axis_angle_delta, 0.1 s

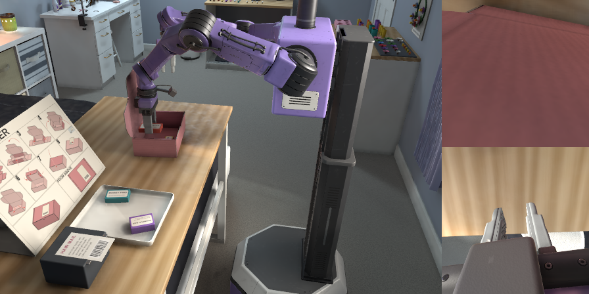R 589 -229 199, -2 27 -96, 99 12 2, 30. L 564 95 93, 0 0 -100, 11 -99 0, 49. Base. Camera 90 1316 750, 15 -85 -50, -98 -18 1

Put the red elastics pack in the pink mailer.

right position: 0.1 0.1 0.0; rotation: -0.40 0.73 -0.56 0.2
left position: 0.1 0.1 -6.3; rotation: -0.93 0.35 -0.11 0.4; gripper: 4.4
base: 0.0 0.0 0.0
